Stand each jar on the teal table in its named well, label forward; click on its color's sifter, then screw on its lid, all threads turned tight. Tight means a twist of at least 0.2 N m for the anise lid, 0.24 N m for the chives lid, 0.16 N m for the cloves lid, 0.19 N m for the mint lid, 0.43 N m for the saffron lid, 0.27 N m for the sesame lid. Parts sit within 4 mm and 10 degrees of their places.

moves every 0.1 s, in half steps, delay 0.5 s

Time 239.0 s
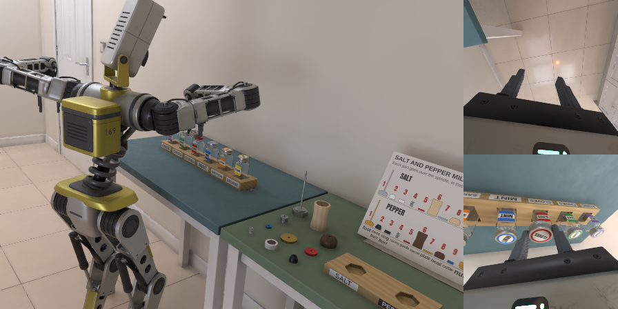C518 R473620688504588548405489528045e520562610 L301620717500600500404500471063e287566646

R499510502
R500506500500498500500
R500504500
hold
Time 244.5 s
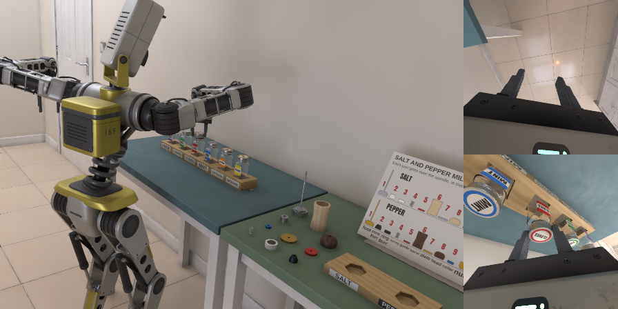C518 R475626698502594535400501502045e515563620 L301620717500600500404500471063e287566646

R500484500511500501500
R502488496521500499500
R503494495526500497500e518492469
R500496496525500499500
R497496496520500501500
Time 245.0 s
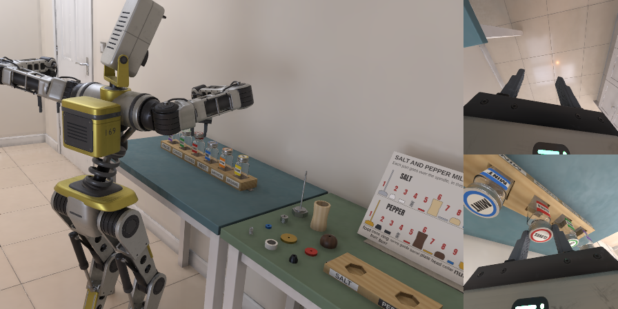C518 R475626698500594534400500501045e515563620 L301620717500600500404500471063e287566646

R499500497513500502500
R501500498506500501500
R500500500503500499500
R500500500503500499500
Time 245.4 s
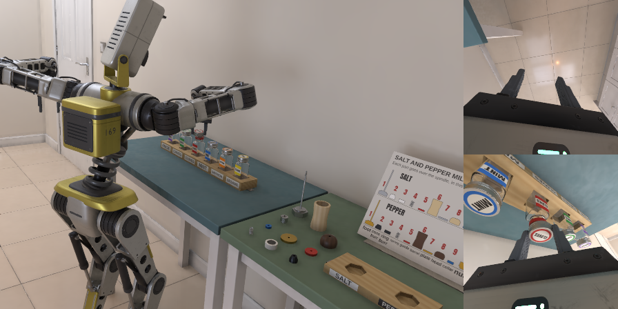C518 R475623697501587549400501501045e518562614 L301620717500600500404500471063e287566646

hold
hold
hold
R499508497
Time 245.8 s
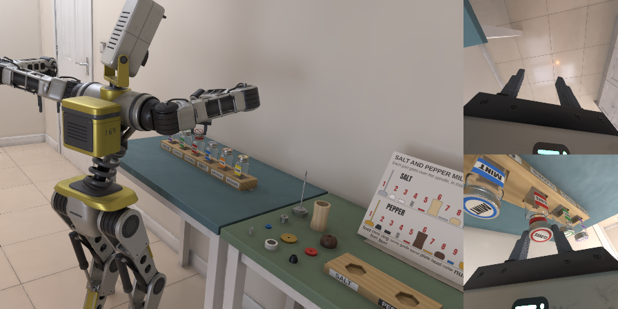C518 R475623697501583556400500501045e520563612 L301620717500600500404500471063e287566646

R500518496
R501516498
R500510500
R500506509
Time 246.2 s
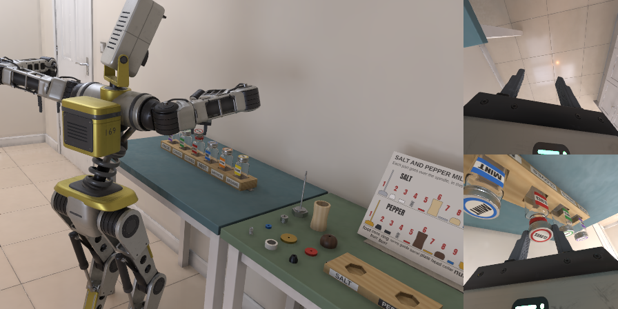C518 R475623697501582557400500501045e520563611 L301620717500600500404500471063e287566646

R500504513498500499500
R501506512487500500500
R499510506472500502500
R499514502465498503500
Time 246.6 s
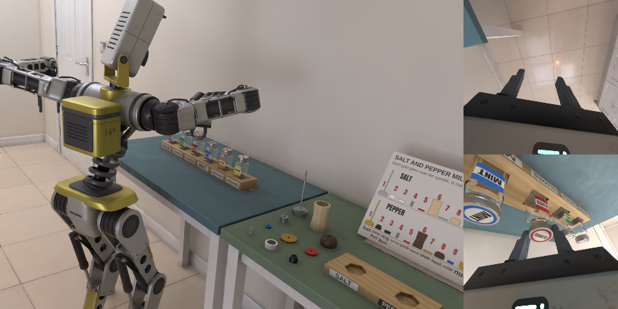C518 R475626696501582557400500501045e520565611 L301620717500600500404500471063e287566646

R498516499465498503500
R496516498479500503500
R496516498
hold
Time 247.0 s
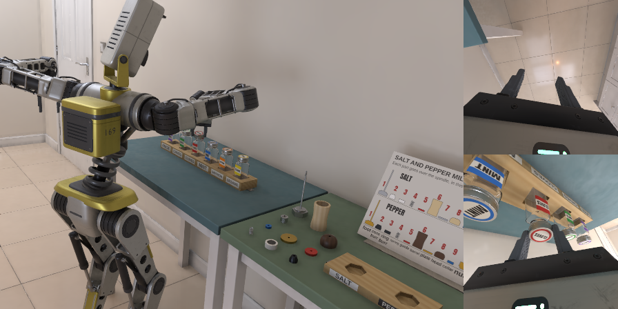C518 R475626698502587549400501502045e517563616 L301620717500600500404500471063e287566646

R498516499496498503500
hold
hold
R497506501
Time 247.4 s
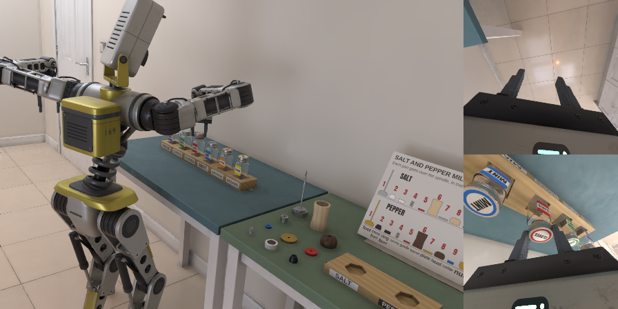C518 R475626698502594535400501502045e514562620 L301620717500600500404500471063e287566646

R497496501499500502500
R499488502504500502500
R501484498511500501500
R502488496521500499500
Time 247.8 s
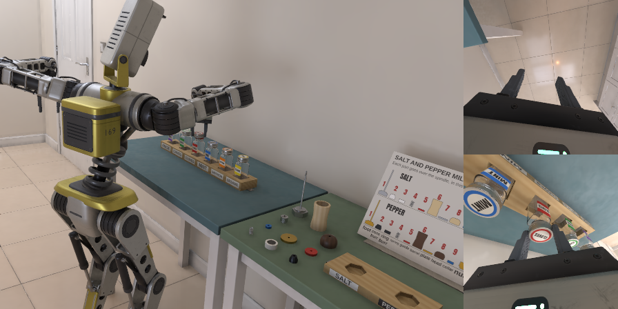C518 R475626698501594535400501501045e514562620 L301620717500600500404500471063e287566646

R500494496527500500500
R500496496525500499500
R500498496518500500500
R499498497513500502500e507498486
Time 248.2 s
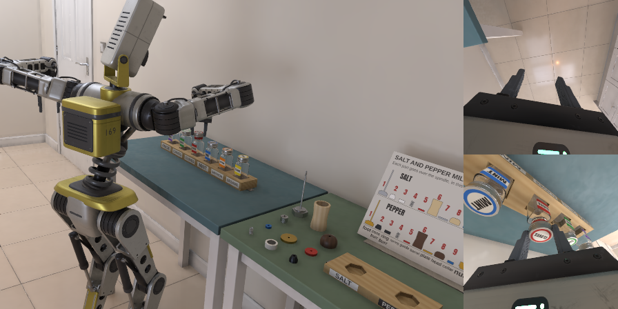C518 R475624698500593538400500501045e515562618 L301620717500600500404500471063e287566646

R498498499509500500500
hold
hold
hold
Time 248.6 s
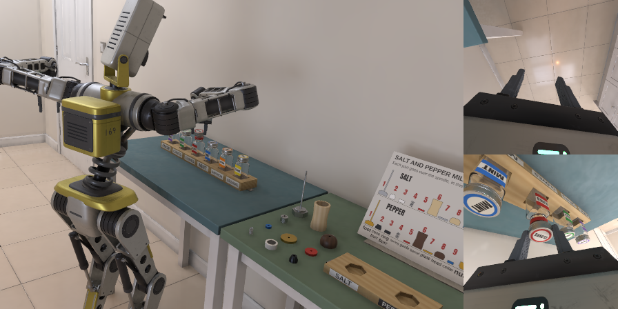C518 R475623697501585553400500501045e519562612 L301620717500600500404500471063e287566646

hold
hold
R504510500503500499500
R506518501
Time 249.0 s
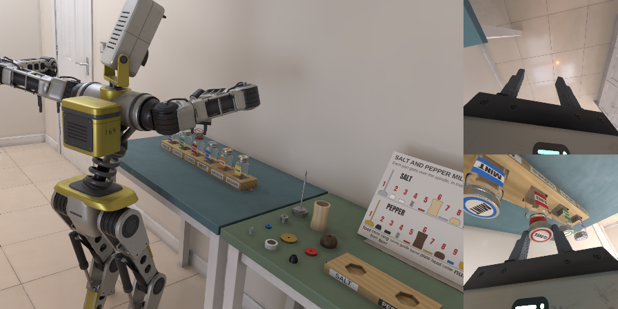C518 R475623697501582557400500501045e520562611 L301620717500600500404500471063e287566646

R504518500
R502510501
R500504509
R499502515498500499500
R501504512485500499500
R502506505471500499500
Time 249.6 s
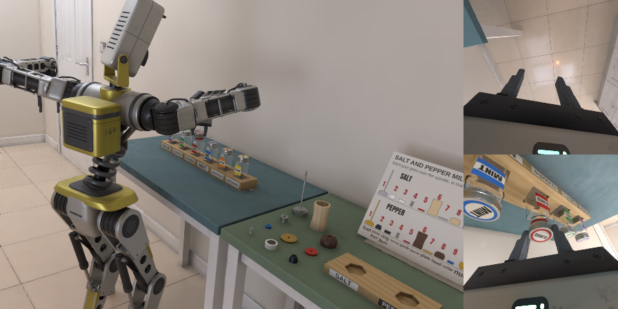C518 R476625697501582558400500501045e520564611 L301620717500600500404500471063e287566646

R500506500466500501500
R499506497469500500500
R499504497482500500500
R499504497
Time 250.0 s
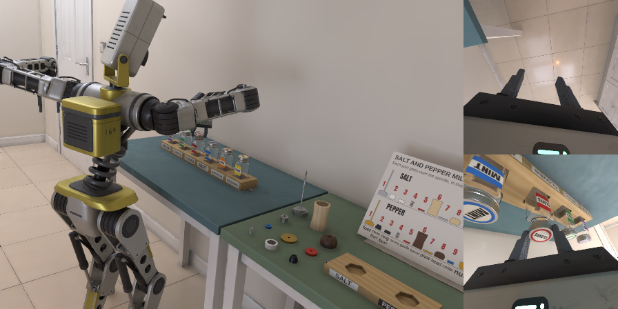C518 R476627699501583556400501501045e518563614 L301620717500600500404500471063e287566646

hold
hold
hold
R500506500
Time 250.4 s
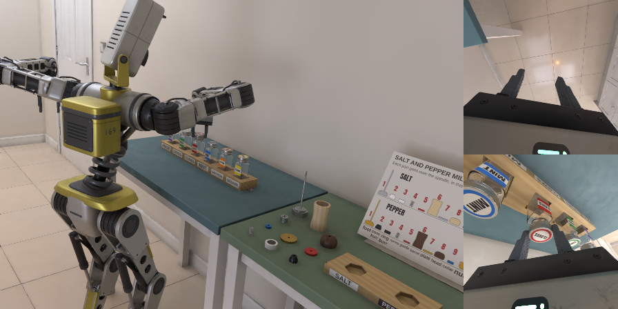C518 R476628699501594535400501501045e514562621 L301620717500600500404500471063e287566646

R500512500499504502500
R500510500499520502500
R500504500500538500500
R500506500498556499500
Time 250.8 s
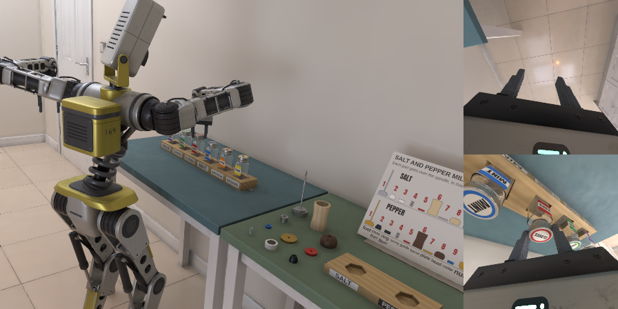C518 R476628699501594535400501501045e514562620 L301620717500600500404500471063e287566646

R500506500500568500500
R501506498500572500500e466484532
R501506498500572500500
R501506498500574500500
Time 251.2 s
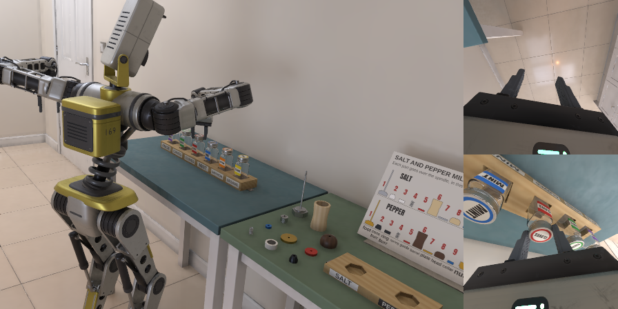C518 R476629699506594534401501516045e513562622 L301620717500600500404500471063e287566646

R501506498500574500500
R501506498499574502500
R499506497499572502500
R499506497500562500500
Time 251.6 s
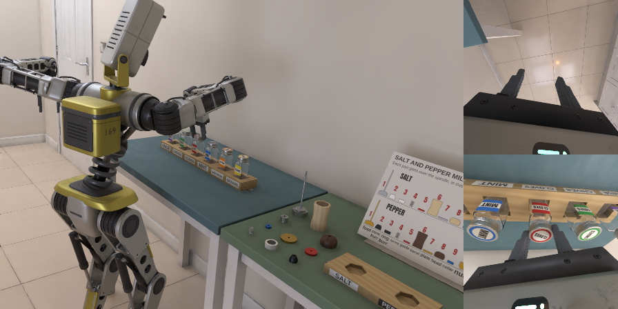C518 R476629698522594526423500564045e506559629 L301620717500600500404500471063e287566646

R499506497500548500512
R498506499499528502500
hold
R498504499500502500500
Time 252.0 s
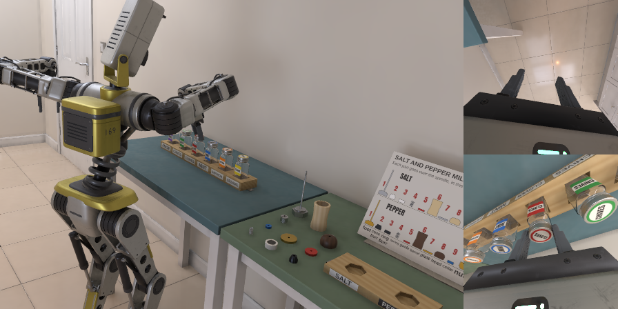C518 R476629698533594511468500595045e498559635 L301620717500600500404500471063e287566646

hold
hold
hold
hold
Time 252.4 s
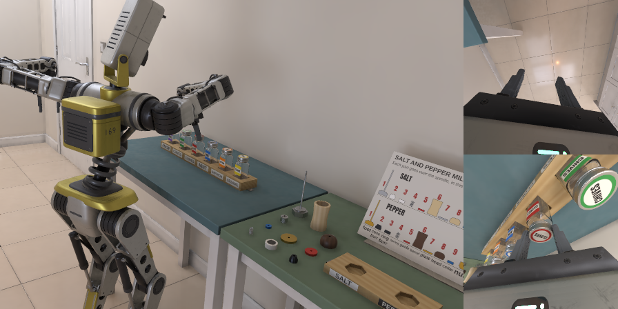C518 R476629698534594503491500600045e495560638 L301620717500600500404500471063e287566646

R500500500499496502500
R500502500497478510500
R500502500495454518500
R500500500493434523500
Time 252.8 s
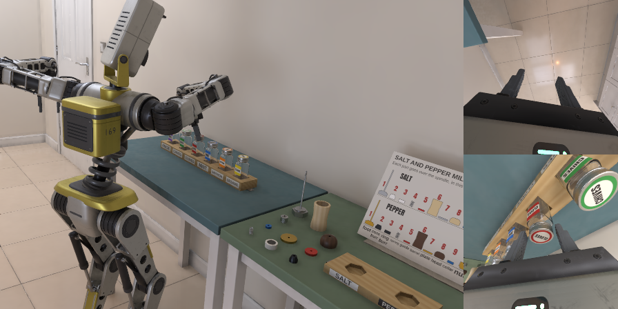C518 R476630698534594503491500600057e495560638 L301620717500600500404500471063e287566646

R500500500488424528500
R497502501482420527500
R499502502480416521500
R498502499484416514500
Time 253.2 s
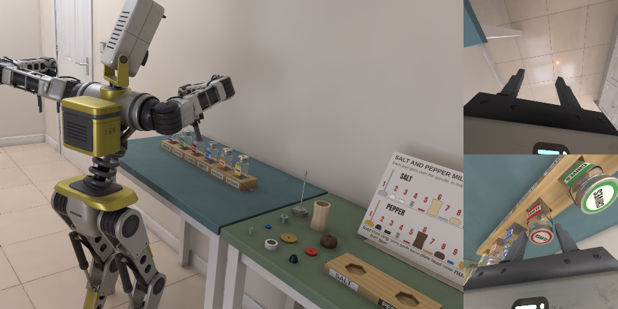C518 R476630698527596506473501596057e499561635 L301620717500600500404500471063e287566646

R499502497492418507500e497506505
R500500500497428501500
R502498501498444499478
R500500500500468500500
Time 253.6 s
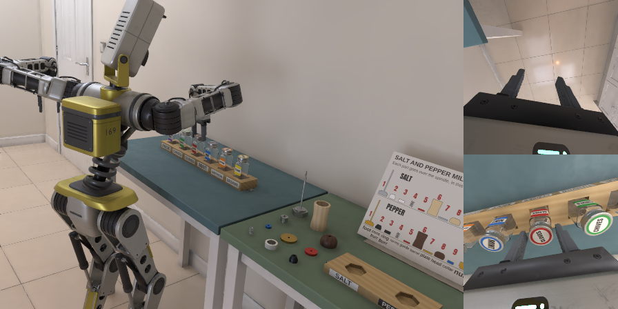C518 R476630698504600504423501563057e505566632 L301620717500600500404500471063e287566646

hold
hold
R500502500498506499490
R500502500498530499500
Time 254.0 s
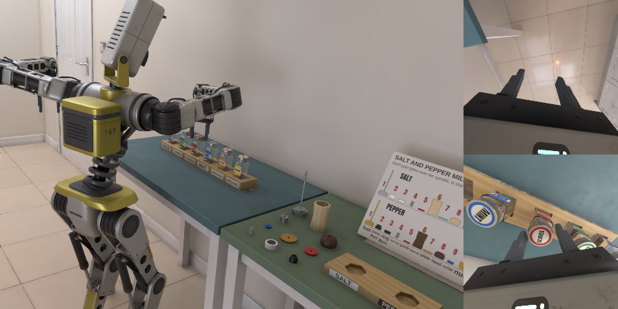C518 R476630698500600500401500515045e505568632 L301620717500600500404500471063e287566646

R500504500500558500500
R500504500500582500500
R500504500500598500500
R500504500500604500500
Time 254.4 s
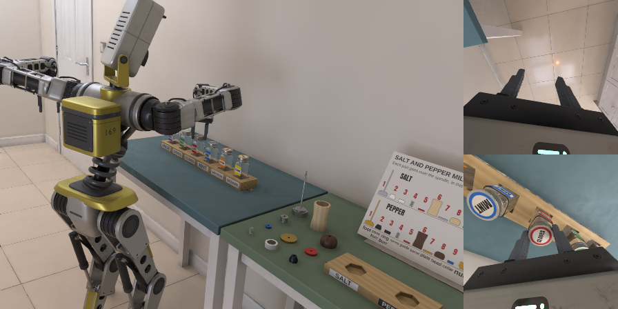C518 R476630698500600500401500512045e505568632 L301620717500600500404500471063e287566646

R500504500500606500500
R500504500500606500500
R500504500500606500500e495486502
R500504500500606500500
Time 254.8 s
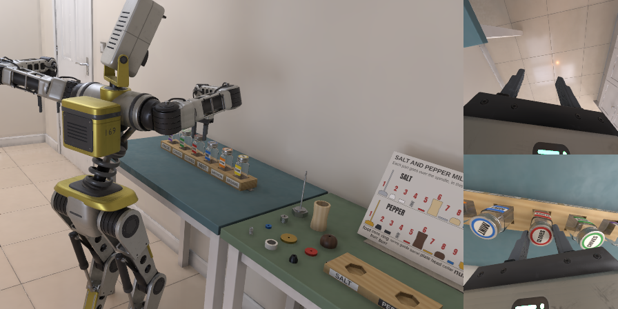C518 R476630698500600500423500564045e504567632 L301620717500600500404500471063e287566646

R500504500498606499500
R501504498500604500500
R501504498500604500500
R501504498499606502500
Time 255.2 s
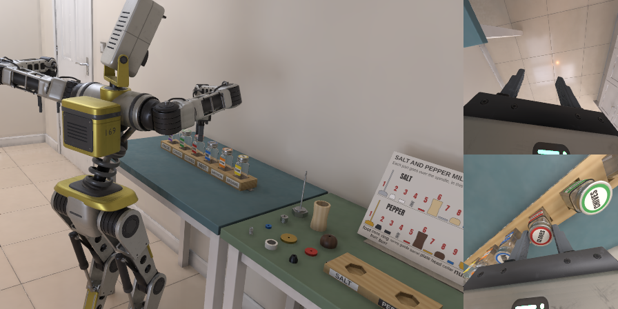C518 R476631698500600500493500600045e504565632 L301620717500600500404500471063e287566646

R500504500499606502500e492484503
R498504499497606501500
R499504497498604499500
R499504497500604500500
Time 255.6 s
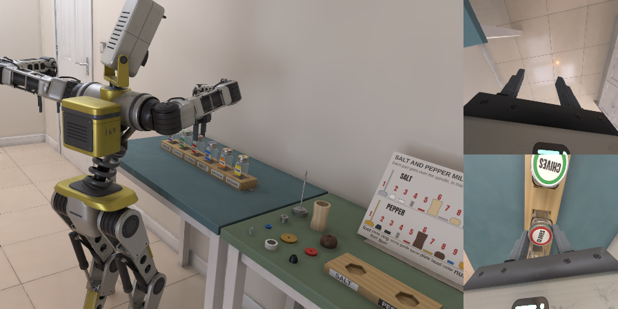C518 R476631698500600501567499575045e503563633 L301620717500600500404500471063e287566646

R499504497499606502500
R498504499499606502500
R498504499499604502500
R498504499500604500500
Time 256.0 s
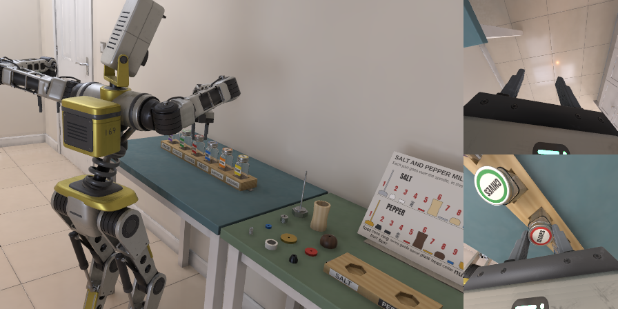C518 R476631698501600500600499504045e501560633 L301620717500600500404500471063e287566646

R498504499500604500500e487482504
R498504499499604502500
R498504499500606500500
R498504499500606500500
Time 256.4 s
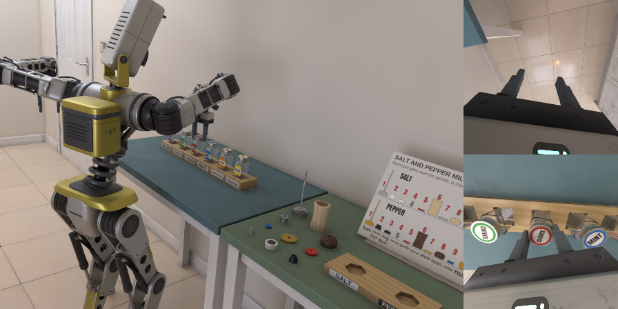C518 R476631698500600500572500430045e500557633 L301620717500600500404500471063e287566646

R498504499502602501500
R498504499500590500500
R498504499500574500500
R501504498500552500500
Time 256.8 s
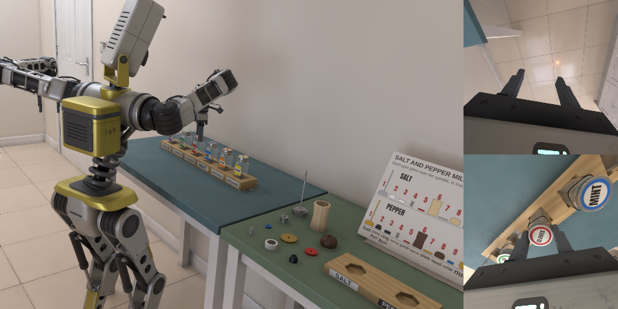C518 R476631698500600500500500400045e498553633 L301620717500600500404500471063e287566646

R501502498500532500500
R498502499500518500500
hold
R501502498
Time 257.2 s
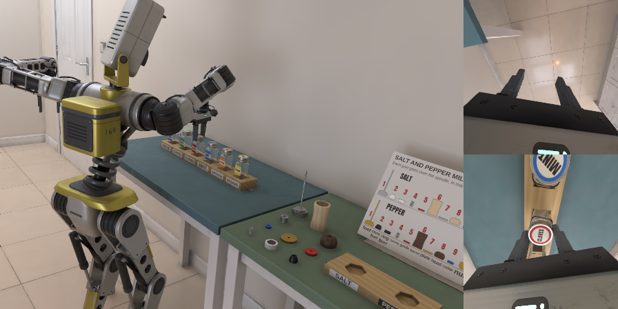C518 R475631698500600500439500420046e495550634 L301620717500600500404500471063e287566646

hold
R501502498499502502500
R501502498499488502500
R499502497500474500518
